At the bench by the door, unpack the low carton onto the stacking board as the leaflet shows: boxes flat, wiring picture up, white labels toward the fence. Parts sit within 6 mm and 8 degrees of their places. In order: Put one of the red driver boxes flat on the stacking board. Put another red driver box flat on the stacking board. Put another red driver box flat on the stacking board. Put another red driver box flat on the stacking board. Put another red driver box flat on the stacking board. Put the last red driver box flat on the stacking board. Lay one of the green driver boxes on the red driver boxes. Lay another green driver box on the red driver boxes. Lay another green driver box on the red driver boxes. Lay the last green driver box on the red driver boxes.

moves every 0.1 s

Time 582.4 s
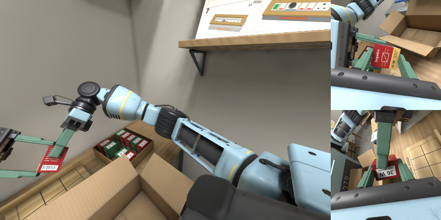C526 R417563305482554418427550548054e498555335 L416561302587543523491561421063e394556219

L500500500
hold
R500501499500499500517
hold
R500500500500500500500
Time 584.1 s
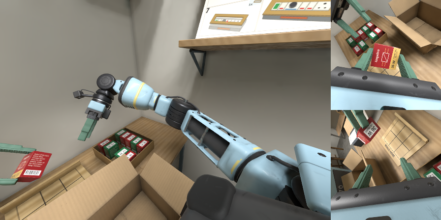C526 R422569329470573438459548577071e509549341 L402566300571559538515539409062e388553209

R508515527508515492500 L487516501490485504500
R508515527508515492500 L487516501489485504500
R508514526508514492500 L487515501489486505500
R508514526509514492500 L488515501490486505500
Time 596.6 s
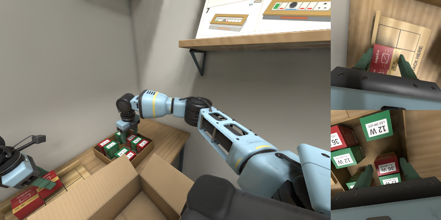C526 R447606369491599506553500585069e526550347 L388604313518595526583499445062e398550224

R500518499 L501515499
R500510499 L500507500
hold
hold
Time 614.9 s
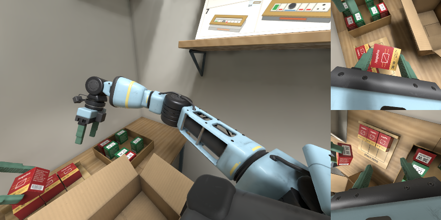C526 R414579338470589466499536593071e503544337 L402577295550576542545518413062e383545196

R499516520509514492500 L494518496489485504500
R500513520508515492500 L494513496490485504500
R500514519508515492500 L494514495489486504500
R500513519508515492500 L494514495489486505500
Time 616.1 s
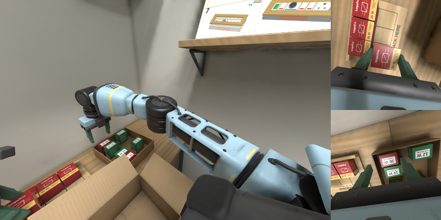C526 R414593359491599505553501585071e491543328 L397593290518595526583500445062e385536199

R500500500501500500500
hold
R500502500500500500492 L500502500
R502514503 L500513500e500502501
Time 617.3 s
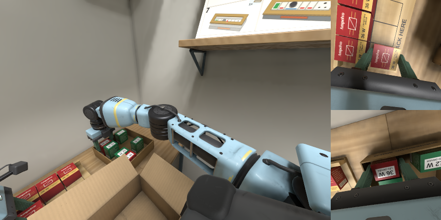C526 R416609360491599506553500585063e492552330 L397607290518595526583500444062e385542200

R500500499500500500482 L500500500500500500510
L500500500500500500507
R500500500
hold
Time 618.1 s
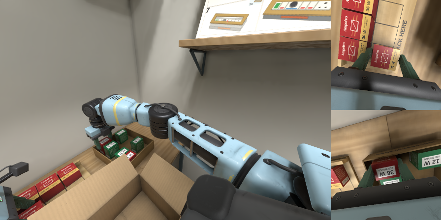C526 R416605360491599506553500585054e493550330 L397606290509594532583511445069e384540198

R500464500e497479497 L500494502508500512500
R500460498499499500500e498480496 L495496504506500507500
R500464496498498501500 L491499506
R499472492497494503500 L491500506500500501500
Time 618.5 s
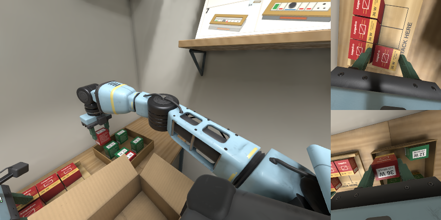C526 R415589359489599504550502586054e492542329 L394604292501592538581522446069e384537197

R500484486495491505500 L495499503
R499491482494489506500 L499487500
R499491481493488507500 L503476499501501499515
R499492480492487507500 L505473500503506498500
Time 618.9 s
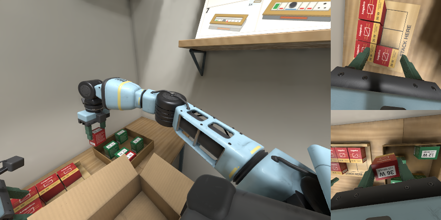C526 R415584352480598492534514593054e498541333 L395598292502592539580522445084e384536196

R499493481492487506500 L505476502505511497500
R499493481493488506500 L504480504507514496500
R499493480493488507500 L504484504508515495500
R500492480493488507500 L505485504508515495500e496509492
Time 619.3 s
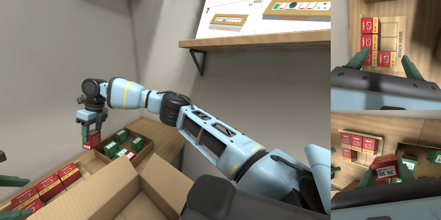C526 R415581343473594478515527595054e502543336 L397589294516587546569524431084e383537192

R500492480493487506500 L506486504508516495500e497510495
R500492481493487506500e505502503 L505485504509516494500e498513496
R500492480492488507500 L504486503508516494500e498512499
R500490480492488507500 L505484504508516495500e499513501
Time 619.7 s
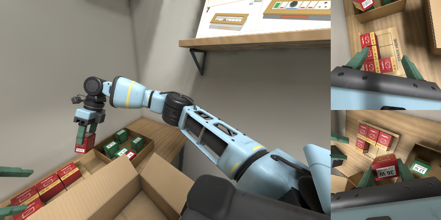C526 R415577334469588463494537593054e505544338 L399583295534579551553528420084e382542190

R501491480493488507500 L506484504509516495500e500511503
R501494481493488506500 L505487503508516495500e500513506
R500490481493487507500 L504483503508516495500
R501492480493487506500 L506486502508516495500
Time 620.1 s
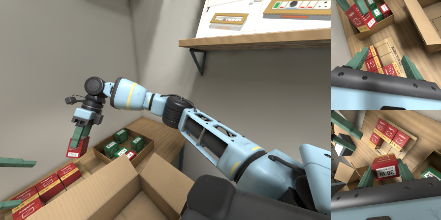C526 R415573326469580449473544585054e505547338 L401575297552570550535536413084e382547193

R501489480493488507500 L505483503509515495500
R501492480492488506500 L505485502508515495500
R501492481492488506500 L505485502508516495500
R501491481493487507500 L505484502508516495500
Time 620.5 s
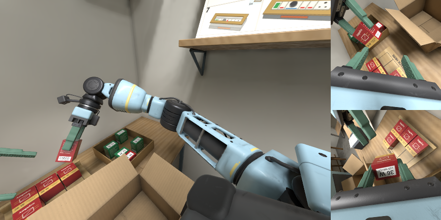C526 R416569318473571435454549574054e503549338 L403569297567559544517545412084e384550198

R502491481493487507500 L505485502508516494500
R502490481493488507500 L504485501508516494500
R502491481493488506500 L504485501508516495500
R502492481493488506500 L504484502508515496500
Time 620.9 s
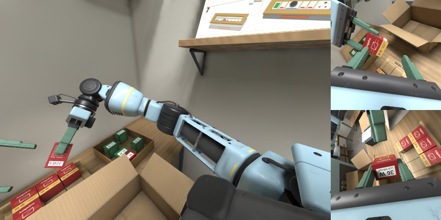C526 R416566310478562425438550560054e500552336 L405563298580550534502554416084e388551208

R502492483493489506500 L504485502507514496500
R502494487495492505500 L503489501505511496500
R501496492497494503500 L502492500504508497500
R500498496 L501497499502504499500
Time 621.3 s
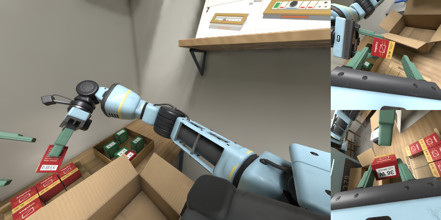C526 R417563305484555418427549547054e498554334 L406557298587543524491561422084e393550218

hold
L500500500500500500500
hold
hold
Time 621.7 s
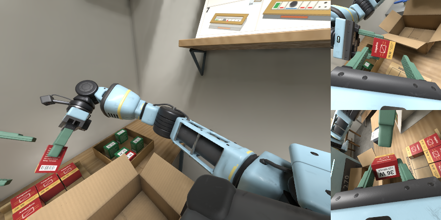C526 R417563304484555418427549547054e497554334 L406557298587543523491562422084e394549218

L510502504
L519504508
L521506509
L518506507
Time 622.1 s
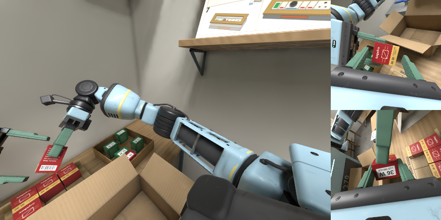C526 R417563304484555418427550547054e497554334 L413559301587543523491561422084e393551218

L513506504
R500500500 L507504502
L503502501
hold
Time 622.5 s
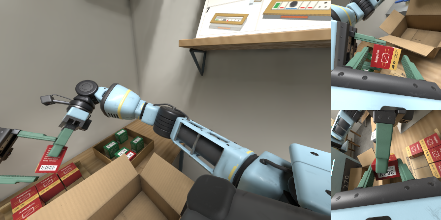C526 R417563304484555418427549547054e497554334 L416561302587543523491561422084e393553218

hold
L500499500500500500470
hold
hold
hold
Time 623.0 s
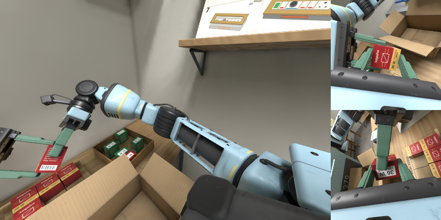C526 R417563305484555418427550547054e497554334 L416561302587543523491561422063e393553218

L500500500
hold
R500500500500500500518
hold
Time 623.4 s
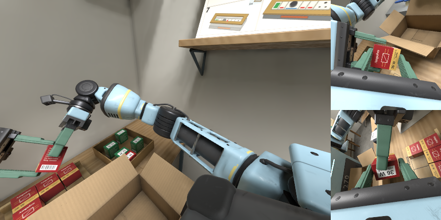C526 R417563305484555418427549547069e497554334 L416561302587543523491561422062e393553218

hold
hold
R500499501 L499499499500500500490
R501492510 L491492495
R503487519501501499500 L484486491499498500500
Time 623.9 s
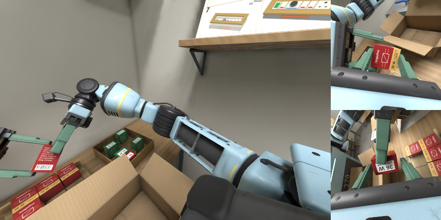C526 R417561307484555418427550548072e497553334 L414558301587543524491561422062e393552217

R507492521503506497500e509488506 L485492492496494501500e492490488
R510502518506510494500 L490503496493490503500
R513511515507513492500 L495510500490487504500
R513515513508514491500 L497515502489486504500
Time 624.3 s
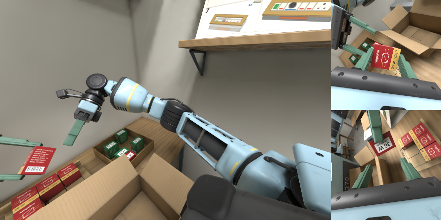C526 R422563315478564426441551562072e503551338 L410561300581550531502551414062e389550211

R513515512508514491500 L497516503490486504500
R513515511509514491500 L498515503490486504500
R514515512509514491500 L498515502489485504500
R514515512508514491500 L498516502489485504500
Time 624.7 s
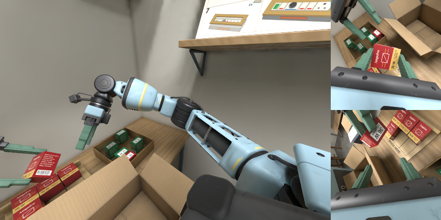C526 R427569320473576440463549579072e513551343 L409567301570560539519538409062e386549206

R514515512508514491500e518494507 L497515502490485505500
R514515512509514490500e517490506 L497515502489485505500
R514514512509514491500 L497515501489486504500
R515515512508514491500 L497516501489486504500
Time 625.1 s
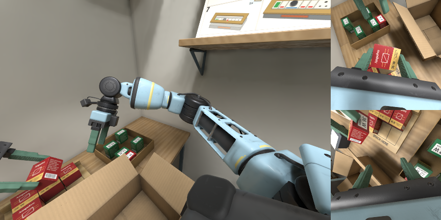C526 R434576324474586456487542590072e521547346 L408574301557570542536524410062e385546202

R514513513508514491500 L497513501490485504500e500486497
R515515512508514491500 L498515501490485505500
R515514512508513491500 L497515500489486505500
R516514512509514490500 L498516500489486504500
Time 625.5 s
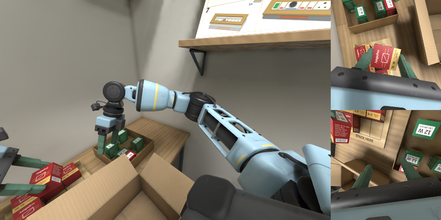C526 R440582330479594472511531594072e526545347 L407580302543581541554513417062e386541202

R516514512509514490500 L497515501489485504500
R516514512509514491500 L497515500489485504500
R516514512508514491500 L498514500489486505500
R516513512508514491500 L498515500490486505500
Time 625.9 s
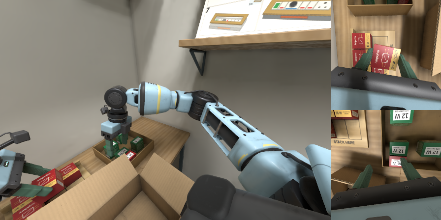C526 R447588335488599487535516592072e529544347 L406587302529589535571505430062e388536205

R516513512508514491500 L498514500490486504500
R515512511508513491500 L497514499490486504500
R512510508506510493500 L498510499492489503500
R508506505504506496500 L499507499495493502500
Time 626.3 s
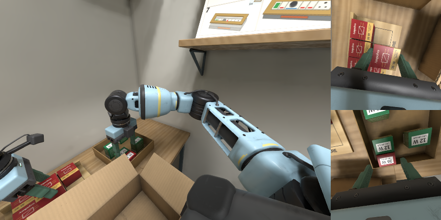C526 R453593339499600499551502586072e530543347 L405592302519594528582500443062e391533210

R504503502503503498500 L500503500497497501500
R501501500501501499500 L500501500499499501500
hold
hold
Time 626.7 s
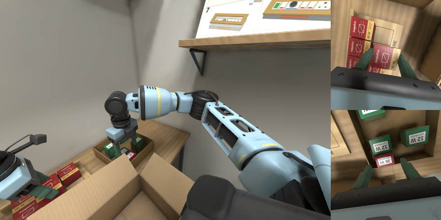C526 R454594339500600500553500585072e530543347 L405593302517595526583500445062e391533211

R499514498500500500497e499502500 L500512500e500502501
R498527497500500500497 L500525501499501499500
R499531497 L500529501
R499528499 L500526501500500500500
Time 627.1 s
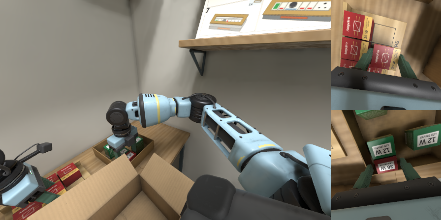C526 R453604338500600500553500585069e529547347 L404603302518595525583499444062e391537212

R500521500 L501518499
R500513500 L500510499
R500506500
L500501500
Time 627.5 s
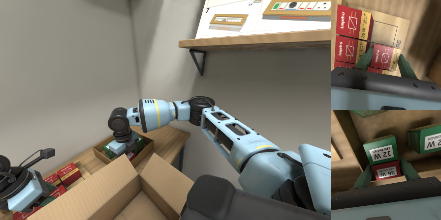C526 R453609338500600500553500585069e529550348 L404607302518595526583500444062e391539212

hold
R501500500500500500477 L500500500500500500510
L500500500500500500507
hold
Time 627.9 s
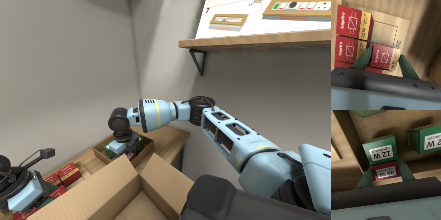C526 R453609338500600500553500585054e529550348 L404607302518595526583500444069e391539212

hold
R499499500 L500500500501500501500
R499494500 L501497501503500505500
R500486500 L502495502506500509500
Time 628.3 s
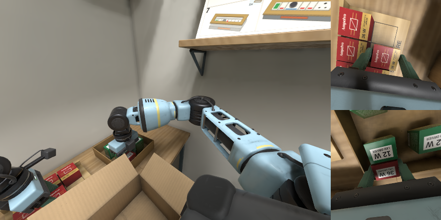C526 R453608338500600500553500585054e529550347 L405606302513595529583505445069e391538212

R501474500 L502494502508500511500
R500464500e502482499 L499494501508500512500
R499460499499499500500e499479498 L494495503505500508500
R497462497498498501500 L491498506
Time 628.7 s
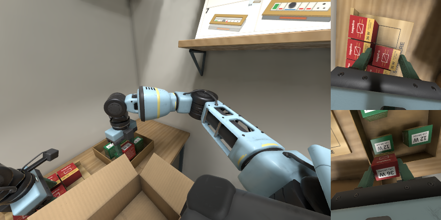C526 R453593338499600499552501585054e529543347 L403604303500593537581522446069e391532210

R493473494496494503500 L491500506
R489484491495491505500 L495499504
R487490489494489506500 L499488501
R487492488493488507500 L503476498501501500515
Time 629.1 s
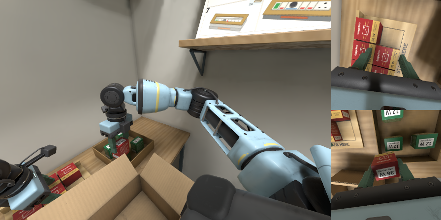C526 R448585334492599491539511591054e528541347 L402600305501593537581521446071e391533210

R487493488493487507500 L503472498503506499500e498488489
R486493488493487507500 L503476498505511497500
R486492489493488506500 L502481499507514495500
R486492489493488507500 L501485499508515494500
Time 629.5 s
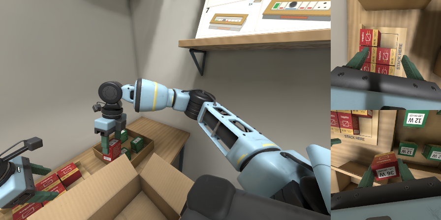C526 R442582329485597478520524595054e526543346 L403591304512589544572523435084e389531205

R487492488493488507500 L501486500508515495500
R487492488493488507500 L502485500508516495500
R487492488493488507500e492502498 L502484499509516495500
R487492488493487506500 L501485498509516495500
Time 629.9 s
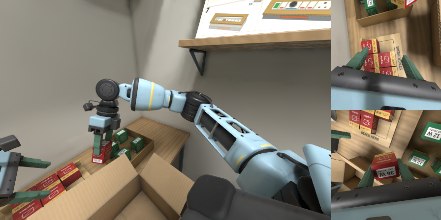C526 R437578324480592465499535594054e522545346 L404584303529581550557527422084e385537199

R488491487493487507500 L501485498508516495500
R488492488493488507500 L502485498508515494500
R488492488493488507500 L503485499508516494500
R488491488493488506500 L502485498508516495500
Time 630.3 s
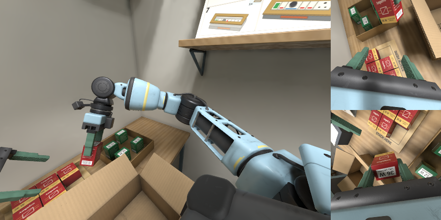C526 R431575319479585452478543587054e518547344 L405577303547572550540533414084e384544198

R488491488493488506500 L501485498508516495500
R488492488493488507500 L502485497509516495500
R488492488493488507500 L502485498508516495500
R488491488493487507500 L501484497508516495500
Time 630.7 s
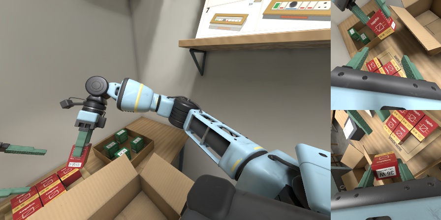C526 R426571314480578440458549577054e511549342 L405570301564562545521542412084e384548201

R489491488493487507500 L501484497508515495500
R489492488493488506500 L501485496508515495500
R489491488493488506500 L502484496508516494500
R489491488493488507500e481498489 L502485497508516494500
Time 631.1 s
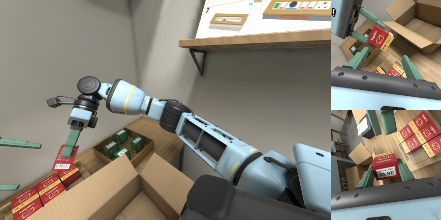C526 R421567309485569429440551562054e503551337 L406564300578551536505552415084e387551207

R489492489493488507500 L501485497508516495500
R490492490494489506500 L501485496508515496500
R493494492496492504500 L501488497506511497500
R496496495497495503500 L500493498503508498500
